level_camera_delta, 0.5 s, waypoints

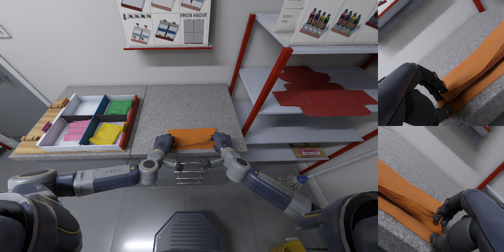R 131 616 368, -6 90 44, -12 -44 89, 19, tips 15 31 124, 24 64 126, 6 65 126, -10 40 63, -22 40 56. L -93 619 361, 8 90 43, -15 44 -89, 13, tips 15 -35 123, 24 -64 125, 6 -63 126, -10 -41 63, -21 -39 57. Base. Head 0 52. Camera 638, 0 79 61, 100 0 0

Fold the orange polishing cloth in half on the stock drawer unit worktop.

R500503476474499496506t500496500i500502500m500502500r500500503l501499503 L500505475474500505520t500517501i500498500m500495500r500501503l500500502 B500500500
